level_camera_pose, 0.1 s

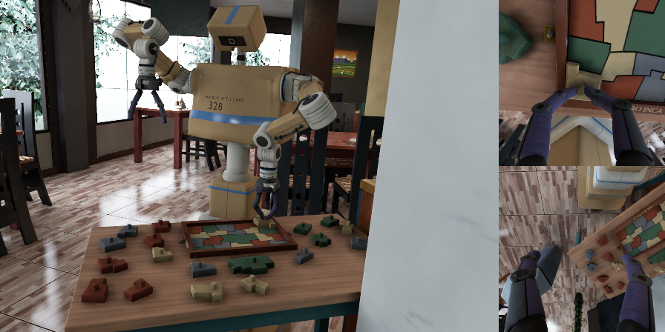R -354 171 1370, 0 100 0, 91 0 -41, 126, tips 0 -74 146, 0 74 147. L 84 497 1311, 0 100 -1, -91 0 -41, 8, tips 0 10 146, 0 -14 146. Base. Camera 1261, 1 23 97, 100 -5 0
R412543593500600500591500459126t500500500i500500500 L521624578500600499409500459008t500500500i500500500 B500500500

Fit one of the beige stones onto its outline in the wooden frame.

R411543593500600500591500459126 L521624578500600499409500459000t500494498i500510497
